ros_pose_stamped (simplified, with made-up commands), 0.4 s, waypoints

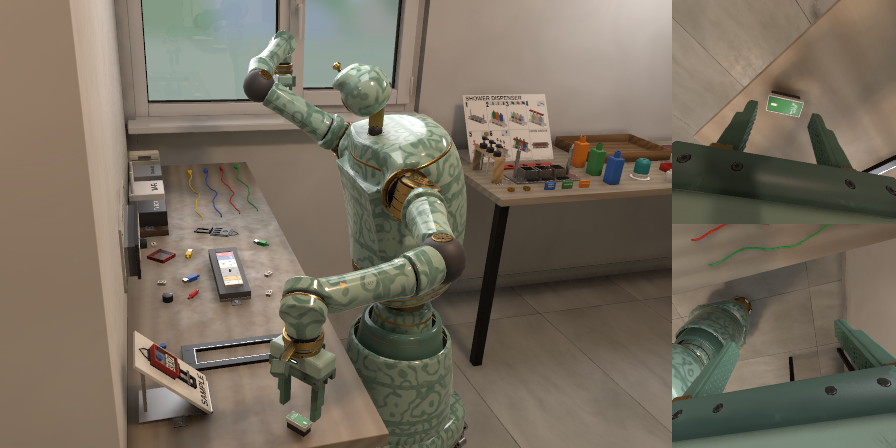R 254 -570 296, 0 0 -100, 0 -100 0, 110. L 480 618 56, 1 0 -100, 59 -81 1, 59. Base. Camera 714 1463 789, -29 -87 -40, -95 29 5
right_pose: {position: {x: 0.2542, y: -0.5696, z: 0.2957}, orientation: {x: -1.000, y: 0.000, z: 0.001, w: 0.000}}
right_gripper: {position: 0.1100}
left_pose: {position: {x: 0.4800, y: 0.6175, z: 0.0561}, orientation: {x: 0.950, y: 0.311, z: 0.005, w: 0.001}}
left_gripper: {position: 0.0589}
base: {forward: 0.0000, left: 0.0000, turn_left: 0.000}

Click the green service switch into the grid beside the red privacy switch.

right_pose: {position: {x: 0.2541, y: -0.5698, z: 0.2957}, orientation: {x: -1.000, y: 0.000, z: 0.000, w: 0.000}}
left_pose: {position: {x: 0.4808, y: 0.6168, z: 0.0325}, orientation: {x: 0.951, y: 0.309, z: 0.007, w: 0.000}}
base: {forward: 0.0001, left: -0.0004, turn_left: 0.000}
